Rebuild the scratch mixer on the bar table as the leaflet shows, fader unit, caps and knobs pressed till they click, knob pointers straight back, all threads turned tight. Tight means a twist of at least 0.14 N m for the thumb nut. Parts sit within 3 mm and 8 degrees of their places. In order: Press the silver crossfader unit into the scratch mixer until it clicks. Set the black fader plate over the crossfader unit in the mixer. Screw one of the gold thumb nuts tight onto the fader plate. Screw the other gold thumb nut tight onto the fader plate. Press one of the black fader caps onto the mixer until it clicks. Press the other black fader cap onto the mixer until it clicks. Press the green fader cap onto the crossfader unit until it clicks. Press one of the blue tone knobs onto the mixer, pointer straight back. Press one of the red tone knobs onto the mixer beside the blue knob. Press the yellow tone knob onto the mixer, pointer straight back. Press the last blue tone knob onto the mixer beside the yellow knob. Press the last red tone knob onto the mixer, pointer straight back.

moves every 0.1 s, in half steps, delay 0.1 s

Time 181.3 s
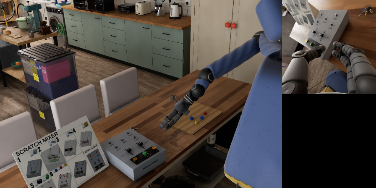C526 R520725614429568482531553579021t500477677i515521678m485522678e666632685

R575500579497522516500e649508461
R579500584500524508500e638498458
R581500585499524502500e622492455
R580500582500522500500e610488453
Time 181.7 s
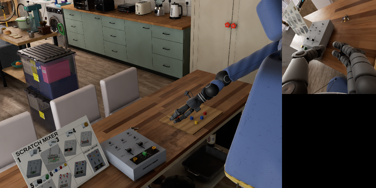C526 R536725633421561494539557572021t500477677i515521678m485522678e696635678

R579498584501524496500e599482454
R577496584500524485500
R575498583498524472500
R575502585494524463500
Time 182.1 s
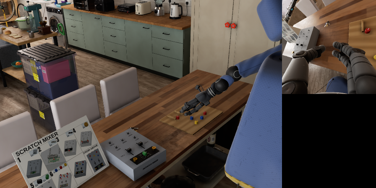C526 R554725652426567507555554564021t500477677i515521678m485522678e717631669

R573510584492524458500
R572522586490524455500
R572532586489524453500e457480527
R567544583485522452500e437482536
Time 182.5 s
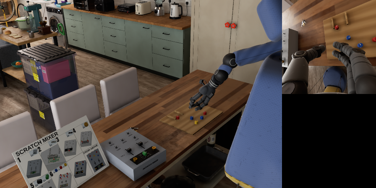C526 R573731674454588513581535547021t500477677i515521678m485521678e716626669

R561550576485520454500e425484540
R546554557485516454500e405490545
R530554540484512456500e390496549
R513550520487506461500
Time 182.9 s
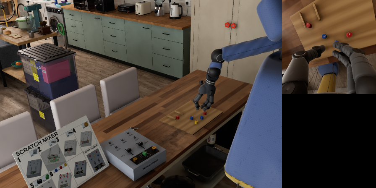C526 R584742687481598507592516535021t500477677i515521678m485521678e705624675

R502542507489502467500e395492536
R498530499494502479500
R499518498
R504510495
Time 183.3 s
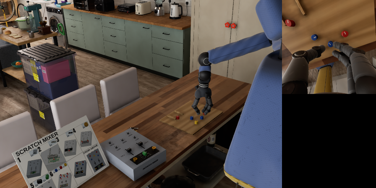C526 R586751689500600500595500532021t500477677i515521678m485521678e685623682

R501500496
hold
hold
hold
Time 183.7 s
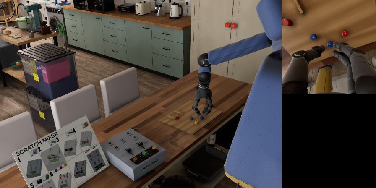C526 R586752689500600500595500532021t500477677i515521678m485521678e684624682

hold
R499496498
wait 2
R499500498500502500500
R498506499500506500500
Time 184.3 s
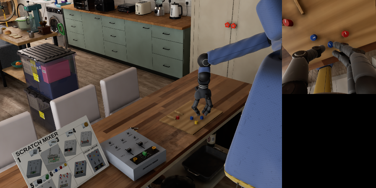C526 R585752689500600500595500532021t500477677i515521678m485521678e684624682

R500510500500512500500
R501512502500512500500
R502514501500510500500
R501516498500506500500
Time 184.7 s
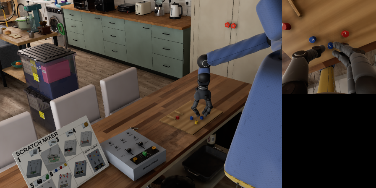C526 R585755690500600500597500525021t500477677i515521678m485521678e683625682

R499514498
R499510498
R501506498
R501504496
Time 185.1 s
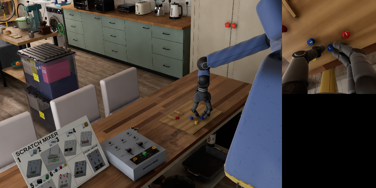C526 R585758690500600500597500523021t500477677i515521678m485521678e682627682

hold
hold
hold
R501498498t500506500i500495500m500495500
hold
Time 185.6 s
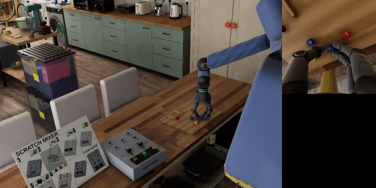C526 R585759690500600500597500523021t500478677i515521678m485521678e682627682

Rt500506500i500495500m500495500
Rt500506500i500495500m500495500
Rt500501500i500499500m500499500
Rt500505497i500496498m500496498
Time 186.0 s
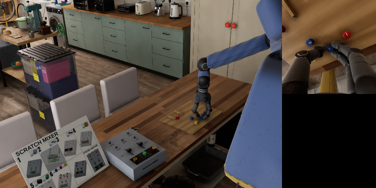C526 R586759690500600500597500523011t500483678i515516679m485517679e682627682

Rt500509496i500493497m500493497
Rt500512494i500491496m500491496
hold
Rt500511496m500491497
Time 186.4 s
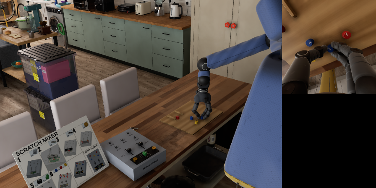C526 R586759690500600500597500523008t500485676i515515677m485516678e682627682

Rt500510496
hold
Rm500490496
hold
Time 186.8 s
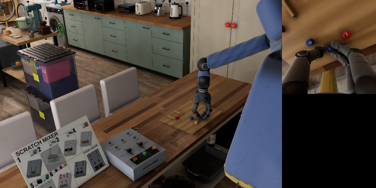C526 R586759690500600500597500523008t500485676i515515677m485516678e682627682

hold
hold
R499484498
R499464496
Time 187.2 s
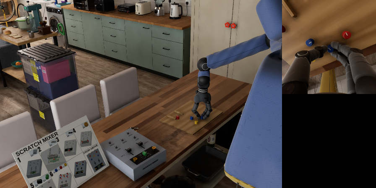C526 R586759690500600500597500523008t500485676i515515677m485516678e682627682

R501444496501502502500
R502432494505500510500
R500426494509500519500e576482477
R497422489514502531500e603486462
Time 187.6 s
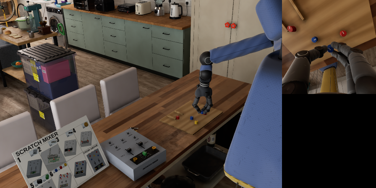C526 R585747690494600503597505523008t500485676i515515677m485516678e688624681

R485422481516502538500
R467426469515502542500
R445436461510504545500
R429450452505504547500
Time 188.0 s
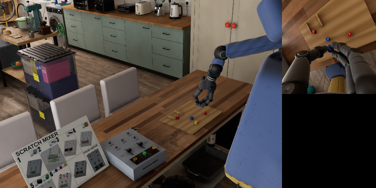C526 R577729685463592514592533522008t500485676i515515677m485516678e713623671

R420466445502504549500
R417482442499502552500
R417494442493500550500
R418498444490500549500e501522496
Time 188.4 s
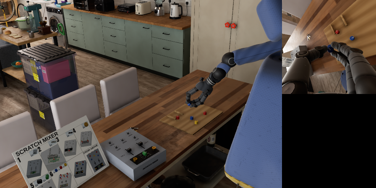C526 R559725673435574514576563519008t500485676i515515677m485516678e719628668

R415500443487500542500
R415500443483498528500
R413500441480496517500
R411500442478496510500
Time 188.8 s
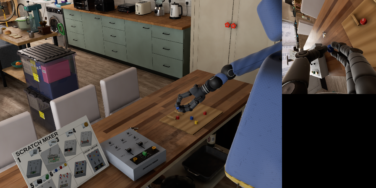C526 R543725662421561507561578512008t500485676i515515677m485516678e712631671

R411500442478496504500e412510536
R411498442479496500500e406502537
R411496442482498490500e391496536
R413496443483500478500
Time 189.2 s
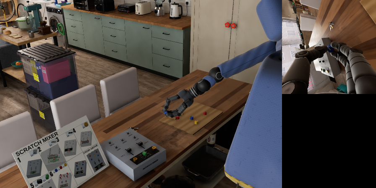C526 R523725650420560495560580500008t500485676i515515677m485516678e693633679

R417494444486500469500e365488533
R423492450490500464500e359494525
R431494452492500462500e351486516
R434494455494502463500e343470508
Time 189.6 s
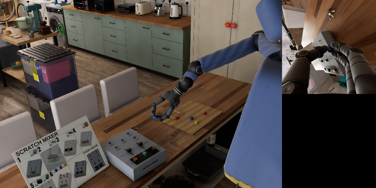C526 R504725637438578489579562493008t500485676i515515677m485516678e655630686

R435494458498504464500e339456500
R435494458500504465500
R435498458502504465500
R437504458504504466500
